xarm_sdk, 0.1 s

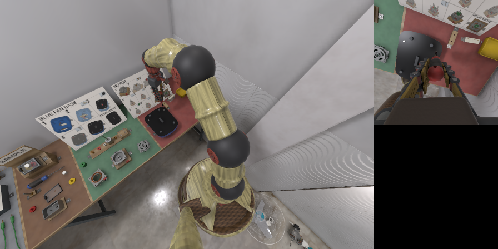R 671 150 1047, 1 0 -100, 69 -73 1, 30. Camera 41 171 1705, 47 -16 -87, -32 -95 0
arm.set_servo_cartesian([671.4, 150.1, 1046.6, 179.5, -0.3, 43.3])
arm.set_gripper_position(196)

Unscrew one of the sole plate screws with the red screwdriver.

arm.set_servo_cartesian([671.6, 149.4, 1044.7, 180.0, -0.1, 75.3])
arm.set_gripper_position(8)
